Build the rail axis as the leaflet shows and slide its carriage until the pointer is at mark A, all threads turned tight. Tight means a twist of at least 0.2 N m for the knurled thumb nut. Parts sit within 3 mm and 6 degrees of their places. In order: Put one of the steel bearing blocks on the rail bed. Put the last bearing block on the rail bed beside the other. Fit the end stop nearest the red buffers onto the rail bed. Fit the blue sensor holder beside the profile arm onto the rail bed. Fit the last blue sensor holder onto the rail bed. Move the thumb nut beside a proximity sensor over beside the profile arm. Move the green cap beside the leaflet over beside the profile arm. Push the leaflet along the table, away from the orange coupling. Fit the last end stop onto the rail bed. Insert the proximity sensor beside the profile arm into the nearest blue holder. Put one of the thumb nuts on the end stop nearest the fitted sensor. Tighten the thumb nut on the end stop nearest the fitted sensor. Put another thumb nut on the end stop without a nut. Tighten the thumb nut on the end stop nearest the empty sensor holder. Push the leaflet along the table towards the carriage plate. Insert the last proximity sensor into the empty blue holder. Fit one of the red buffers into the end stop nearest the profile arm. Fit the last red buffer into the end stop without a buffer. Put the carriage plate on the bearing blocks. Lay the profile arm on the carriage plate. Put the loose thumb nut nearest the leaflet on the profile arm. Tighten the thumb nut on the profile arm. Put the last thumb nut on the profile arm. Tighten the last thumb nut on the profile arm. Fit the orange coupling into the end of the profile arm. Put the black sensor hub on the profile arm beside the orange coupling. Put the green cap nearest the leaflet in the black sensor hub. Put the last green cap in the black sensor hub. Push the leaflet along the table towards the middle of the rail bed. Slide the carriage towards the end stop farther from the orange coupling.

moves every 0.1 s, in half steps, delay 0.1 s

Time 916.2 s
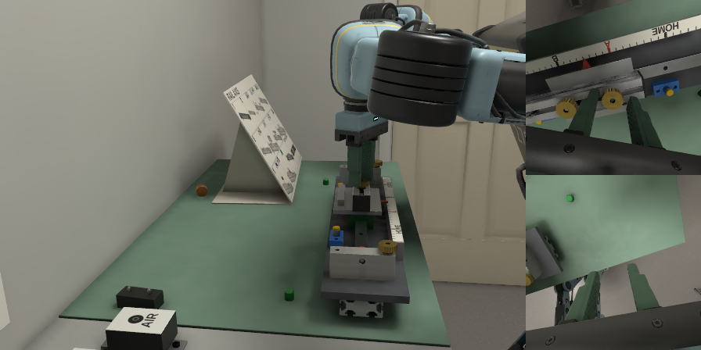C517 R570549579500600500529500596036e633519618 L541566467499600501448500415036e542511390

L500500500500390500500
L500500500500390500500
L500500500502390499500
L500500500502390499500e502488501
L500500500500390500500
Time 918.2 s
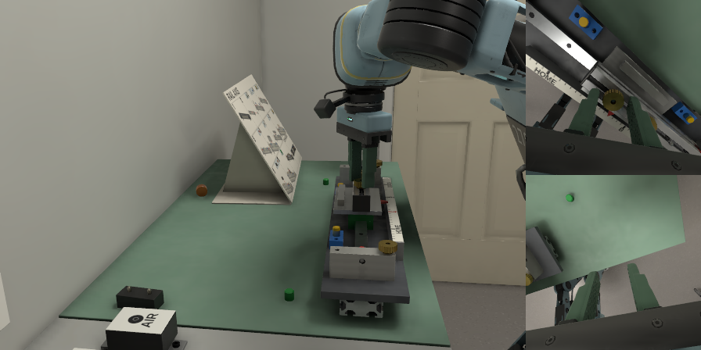C517 R570549579500600500529500596036e632519618 L541566467499600501458499591036e545496392

L499500498500390500500
L500500500500398500500e508476506
L500500500500436500500
L500500500500484500464
L500502500500542500500
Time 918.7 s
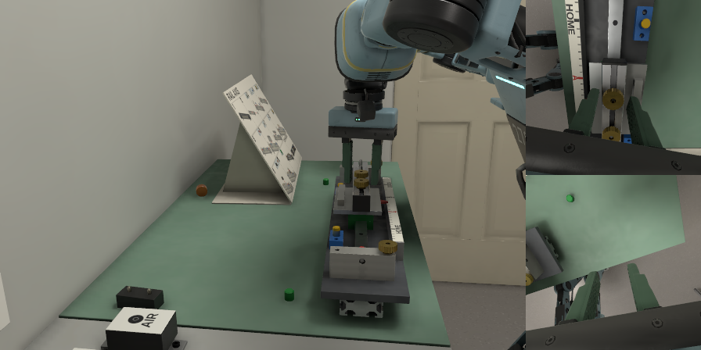C517 R570549579500600500529500596036e633519618 L541566467499600501406499534036e547491393

L498500501500588500500
L500500500500608500500
L499500498500610500500e495516497
L498500499498610501500
L498500501498610501500
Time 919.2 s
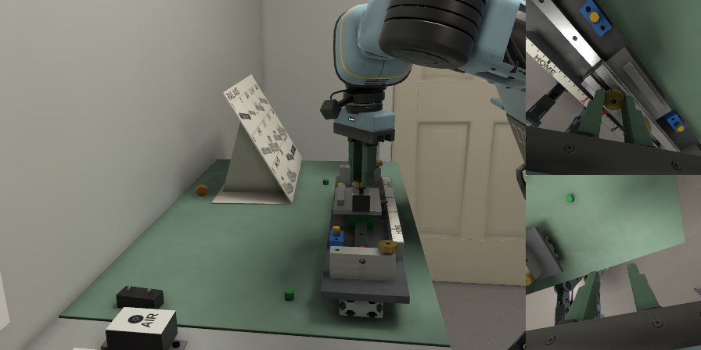C517 R570548579499600500529500596036e633519618 L541566467499600501463499593023e546495392

L498500501500610500500
L498500501500610500500e496514495
L500500500500610500500
L500500500501610502500
L498500501499610502500e496514499
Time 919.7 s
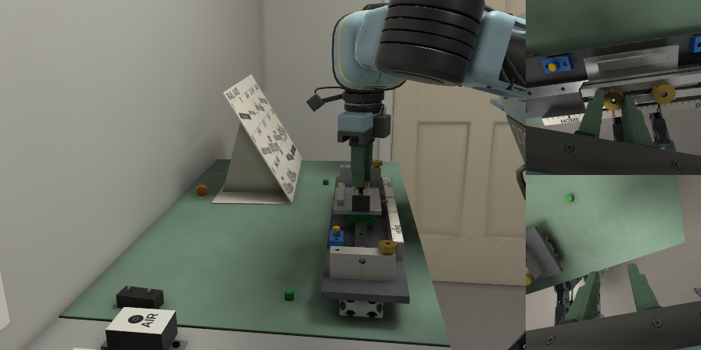C517 R570549579500600500529500596036e632519618 L541566467499600501560500580023e544500391

L498500501498610501500
L498498501498610501500e498508499
L498498501500610500500
L498498501500610500500
L498498501500610500500e498508501
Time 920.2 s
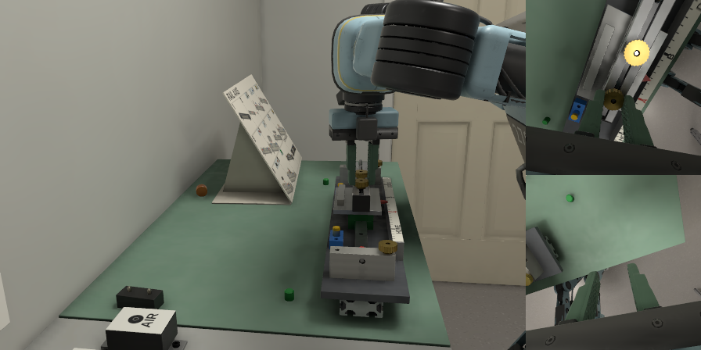C517 R570549579500600500529500596036e633519618 L541566467499600501600501490023e543504390

L498498501498610501500
L500498500499610502500
L500498500500612500500
L500498500500612500500e499508502
L500498500500610500500
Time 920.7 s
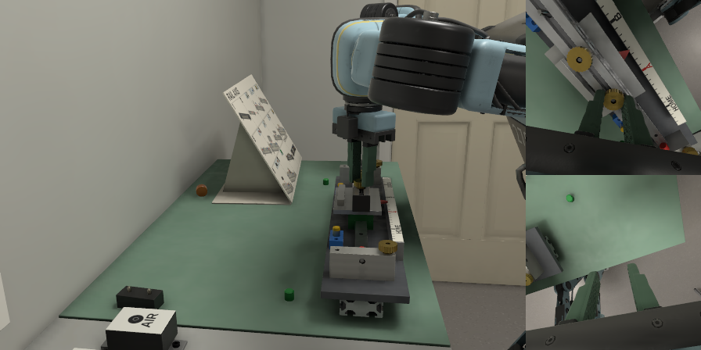C517 R570548579500600500529500596036e633519618 L541566467499600501542501409023e542508390

L500498500500610500500
L500498500498610501500e498508501
L500498500498610501500
L500498500498610501500
L499498498498610501500e499506502
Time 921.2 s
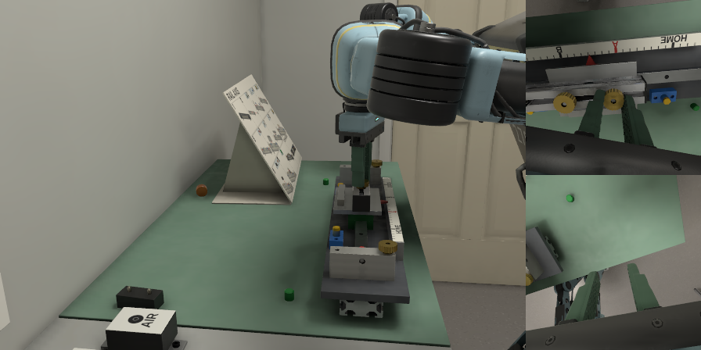C517 R570549579500600500529500596036e633519618 L541566467499600501445500417023e542511390

L499498498498610501500
L499498498498602501500
L498498499498564501500
L498498499499524502500
hold
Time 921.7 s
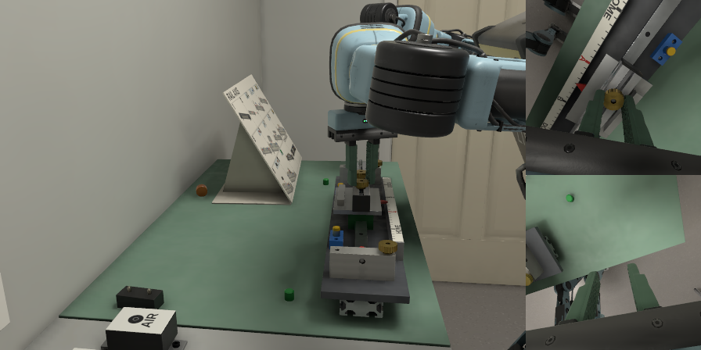C517 R570549579500600500529500596036e633519618 L541566468500600501402500482023e542514390

hold
L498498499498454501513e501488498
L498498499500410500500
L500498500501392502500
L502500499500390500500e502486499
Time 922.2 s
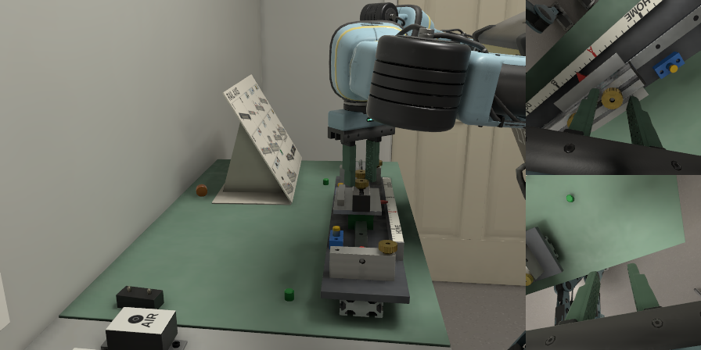C517 R570549579500600500529500596036e633519618 L540566467499600501417500444036e542512390

L500500500500392500500
L500500500500392500500
L500500500500392500500
L500500500500392500500e502484501
L500500500500392500500
